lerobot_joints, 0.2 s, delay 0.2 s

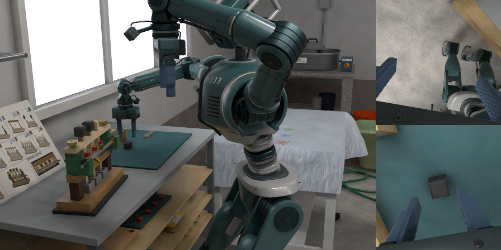R joints 107 87 -119 94 -90 78 120, 381 -519 74, 0 0 -100, -92 39 0, 51. L joints -6 124 45 109 -43 107 -137, 299 297 419, 0 0 -100, 0 -100 0, 110. Torso joints 407. Base. Camera 432 1363 613, -16 -95 -26, -98 17 -2
{"right_j1.pos": 107.0, "right_j2.pos": 86.7, "right_j3.pos": -118.7, "right_j4.pos": 94.4, "right_j5.pos": -90.0, "right_j6.pos": 78.2, "right_j7.pos": 120.4, "right_grip.pos": 46, "left_j1.pos": -5.6, "left_j2.pos": 124.0, "left_j3.pos": 44.7, "left_j4.pos": 109.5, "left_j5.pos": -43.4, "left_j6.pos": 107.2, "left_j7.pos": -137.4, "left_grip.pos": 100, "t1.pos": 407.1, "forward.pos": 0.0, "left.pos": 0.0, "turn_left.pos": 0.0}

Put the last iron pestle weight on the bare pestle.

{"right_j1.pos": 101.5, "right_j2.pos": 84.7, "right_j3.pos": -120.9, "right_j4.pos": 92.6, "right_j5.pos": -89.8, "right_j6.pos": 70.3, "right_j7.pos": 120.7, "right_grip.pos": 46, "left_j1.pos": -5.6, "left_j2.pos": 124.0, "left_j3.pos": 44.7, "left_j4.pos": 109.5, "left_j5.pos": -43.4, "left_j6.pos": 107.2, "left_j7.pos": -137.4, "left_grip.pos": 100, "t1.pos": 407.1, "forward.pos": -0.1, "left.pos": -0.1, "turn_left.pos": 0.0}
